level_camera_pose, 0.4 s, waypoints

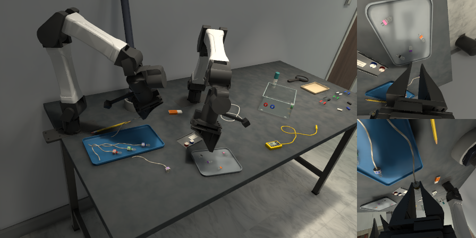R -70 544 852, 34 85 40, -38 -26 89, 16. L 181 558 716, -17 95 -25, -5 -26 -97, 22. Camera 634, 6 54 84, 99 -12 0
R482636463534585540462474589016 L545640429483595475495474403022

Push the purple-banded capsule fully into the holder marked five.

R481644464528592526449492586011 L547646428494599490503490401022
